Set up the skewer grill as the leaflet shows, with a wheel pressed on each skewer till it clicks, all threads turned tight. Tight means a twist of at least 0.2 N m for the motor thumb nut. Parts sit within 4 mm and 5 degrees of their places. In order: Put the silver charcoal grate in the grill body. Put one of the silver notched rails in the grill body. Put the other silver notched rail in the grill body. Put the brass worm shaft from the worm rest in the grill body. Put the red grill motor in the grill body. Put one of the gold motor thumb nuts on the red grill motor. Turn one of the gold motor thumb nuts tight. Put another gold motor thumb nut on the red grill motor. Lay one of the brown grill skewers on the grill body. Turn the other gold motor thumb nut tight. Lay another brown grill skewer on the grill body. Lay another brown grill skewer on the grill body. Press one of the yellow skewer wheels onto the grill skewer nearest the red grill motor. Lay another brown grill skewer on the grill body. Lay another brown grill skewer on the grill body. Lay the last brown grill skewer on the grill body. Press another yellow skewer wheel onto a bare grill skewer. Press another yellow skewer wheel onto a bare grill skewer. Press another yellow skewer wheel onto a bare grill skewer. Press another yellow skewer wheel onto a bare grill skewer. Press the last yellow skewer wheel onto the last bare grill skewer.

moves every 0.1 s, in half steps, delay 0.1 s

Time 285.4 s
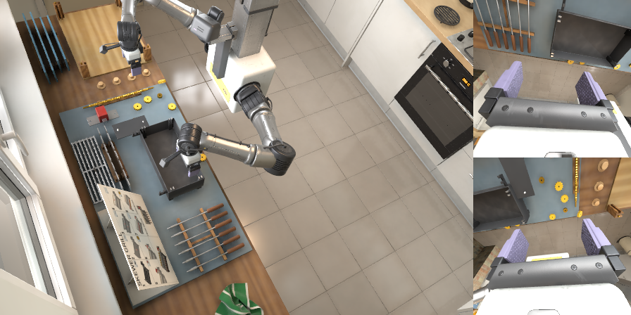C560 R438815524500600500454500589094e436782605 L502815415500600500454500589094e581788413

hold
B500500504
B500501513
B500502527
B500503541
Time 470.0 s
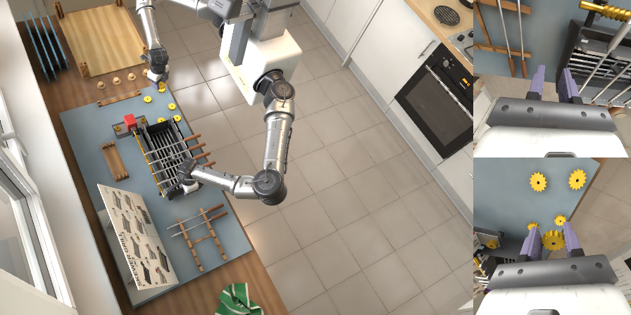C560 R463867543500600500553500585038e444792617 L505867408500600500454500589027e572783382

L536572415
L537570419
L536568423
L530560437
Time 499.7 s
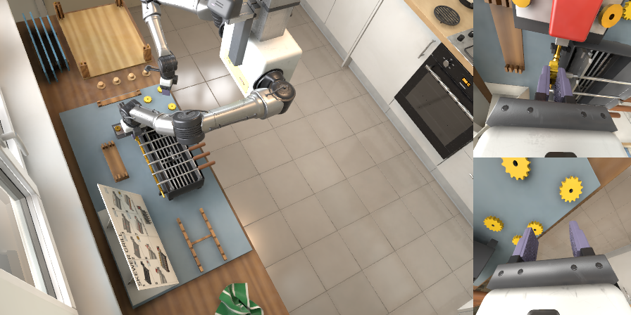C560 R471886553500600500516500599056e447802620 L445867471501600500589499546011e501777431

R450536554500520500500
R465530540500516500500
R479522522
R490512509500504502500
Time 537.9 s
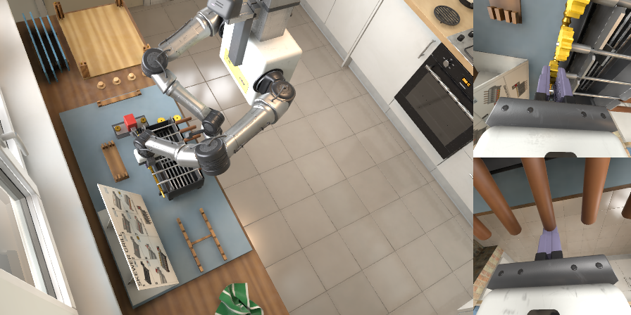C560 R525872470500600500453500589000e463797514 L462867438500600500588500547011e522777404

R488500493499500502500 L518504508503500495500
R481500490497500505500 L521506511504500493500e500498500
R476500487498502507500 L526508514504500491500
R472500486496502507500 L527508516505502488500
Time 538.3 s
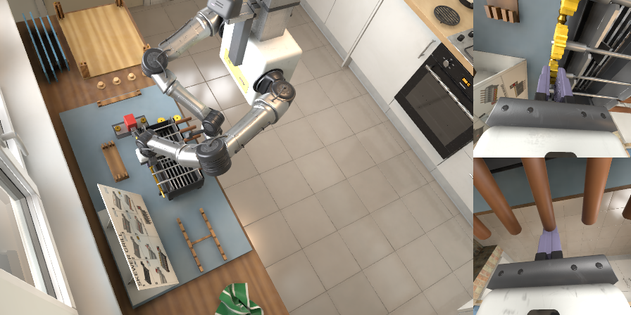C560 R526872470500600499453500588000e463797514 L464867438500600500588500547011e523777403

R469500485 L527510516
L527510516
R470500487
R477498491499504504500 L519508512504500491500
R486498493500504502500 L510506508502500493500
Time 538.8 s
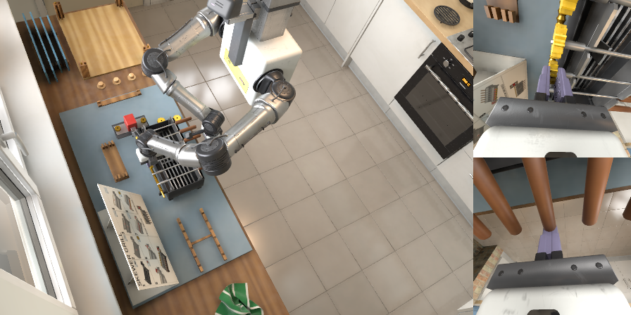C560 R526872470500600499452501588000e463797514 L464867438500600500588500547011e523776403

R493500498500502500500 L503504503501500498500
R500500502 L498502500500500500500
R507498504500500500500 L498502500
R513498509 L498502499
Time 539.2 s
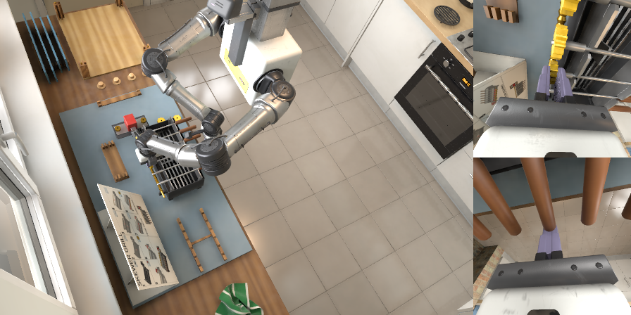C560 R526872471500600500453500589000e462798514 L463867438500600501588499547011e523777403

R516498521500502500500 L495502497
R514500538500506500540 L493502498
R507506562500512500540 L493502498
R496512581500516500540 L493502498
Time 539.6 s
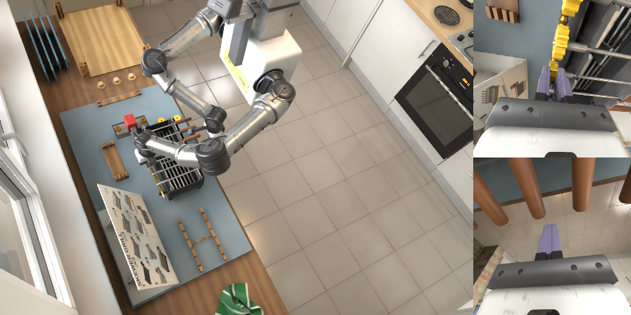C560 R528872478500600500457500590000e461798516 L463867438501600501588499547011e522777403

R485520598500518500540 L493502498
R479524606500520500540
R476526611502522500540e460522564
R476524611502524500537
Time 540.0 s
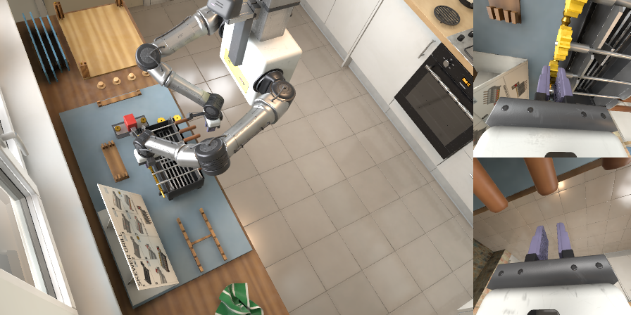C560 R525876496500600499469501595024e455802524 L462867438501600501588499547011e522777404

R470524604500524500500
R464526596500522500500
R449528575502522501500
R433528552502522501500
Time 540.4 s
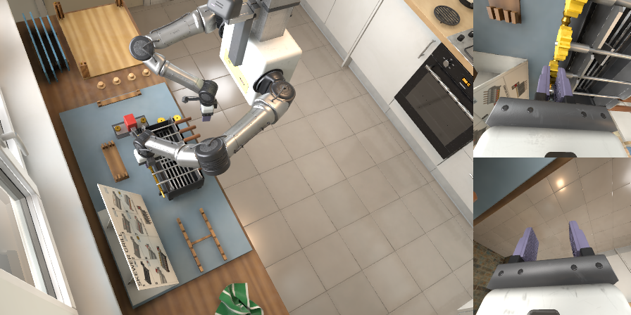C560 R519881517501600499485501599056e447807541 L462867438501600501588499547011e522777404

R413528524500522500500e466492603
R398530505500522500500e471492606
R393532494500522500500
R399532490500520500500
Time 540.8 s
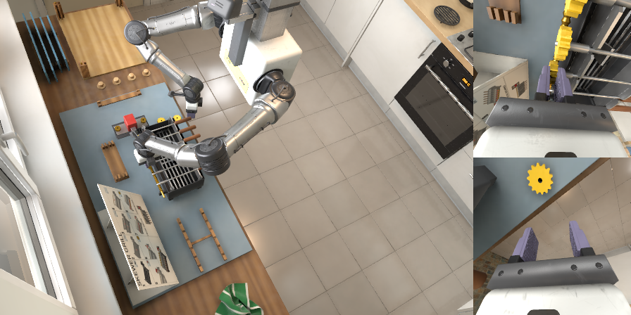C560 R501887522500600500501500600056e440806562 L462867438501600501588499547011e522777404

R415528490500518500500e493496553
R437524495500514500500e500514549
R467520498e503518530
R485512498e503510512
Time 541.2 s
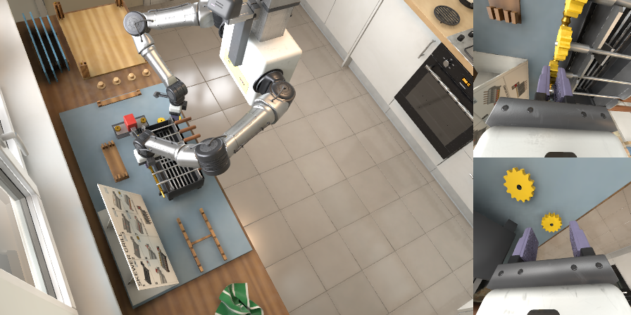C560 R485893520501600500512500599056e439806574 L462867438501600501588499547011e522777404

R495506497
hold
hold
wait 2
R500506500 L500502500
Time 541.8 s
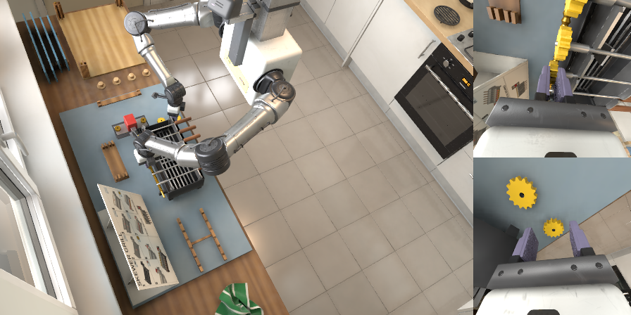C560 R484894520501600500512500599056e439807575 L462867438501600501588499547011e522777404

R500512500 L502502501
R500522502500502500500 L507502502
R500528502 L507502502
R499530502 L507502502
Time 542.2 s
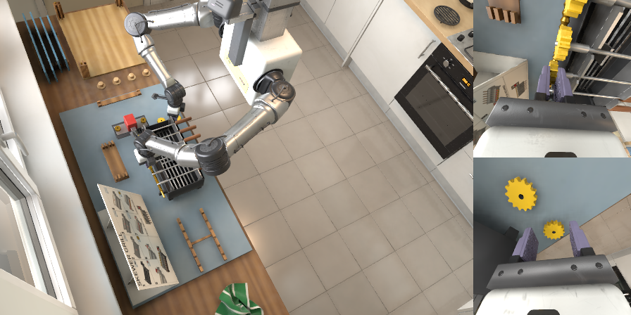C560 R484896520500600500513500599056e439809575 L463867438500600501588499547011e522777403

R498526500500500502460 L504502501498500500517
R500520500500500502460
R502512500500500500460
R500506500
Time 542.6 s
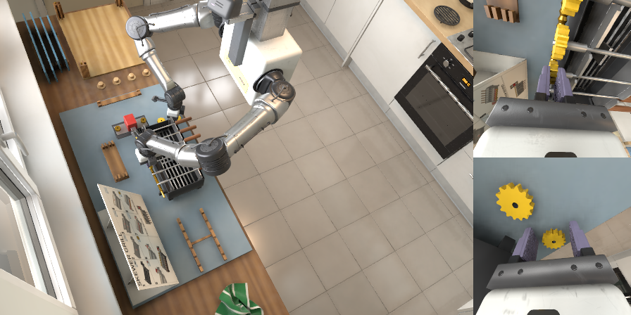C560 R483902520500600500513500599056e441812575 L463867438501600500588500547012e523777403

R499502502500500500460
R499500502500500500460
R500500500500500500490
R500500500500500500490
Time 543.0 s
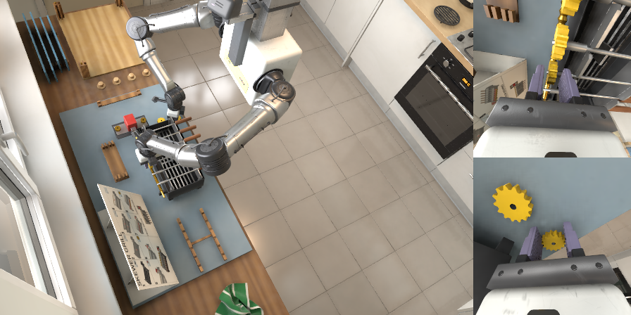C560 R483903520500600500513500599038e441813575 L463867438500600500588500547028e523777403

R500500500500500500490
R500500500
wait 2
R500490500 L500488500
R500476500 L500476502500502500500
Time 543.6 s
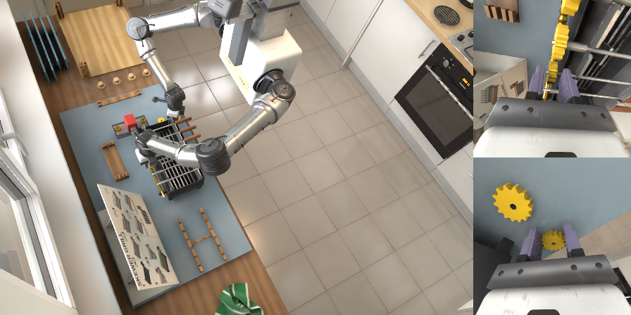C560 R483902520500600500513500599038e441812575 L463867438500600500588500547028e523777403

R500454500 L503460505500504502500e507470496
R500436498 L507452511501508506500
R499420496499500496500 L512450522500516510500
R500414492498502492500e484442512 L518456531501522514504
